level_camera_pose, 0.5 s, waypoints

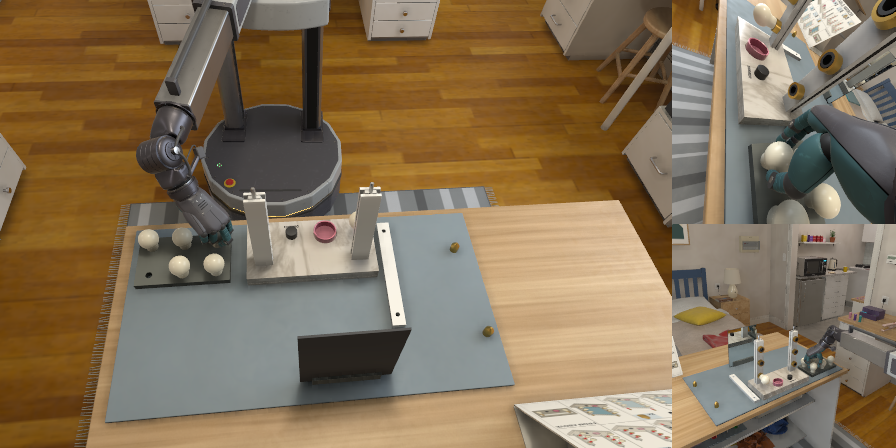R -232 908 576, -8 100 -1, 82 6 -56, 38, tips 15 18 122, 24 70 123, 6 71 123, -8 30 75, -17 31 67. Base. Camera 973, 4 83 56, 100 -5 0
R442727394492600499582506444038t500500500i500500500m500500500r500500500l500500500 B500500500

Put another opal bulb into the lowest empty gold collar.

R446716396491598480590499457023t501520495i499490499m500491498r500498493l502499493
